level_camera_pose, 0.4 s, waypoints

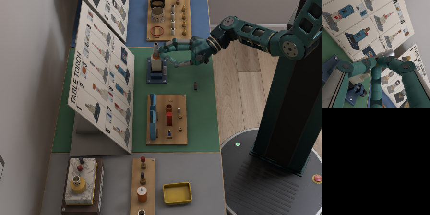R -8 1097 1060, -100 6 1, -2 -50 87, 3, tips 0 -9 152, 9 5 151, -9 5 152. Base. Camera 1209, -1 80 60, 100 1 0
R498774515400506501498450587003t500500500i500500500m500500500 B500500500

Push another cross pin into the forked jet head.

R498774515400506501498450587005t500499500i501501500m499501500
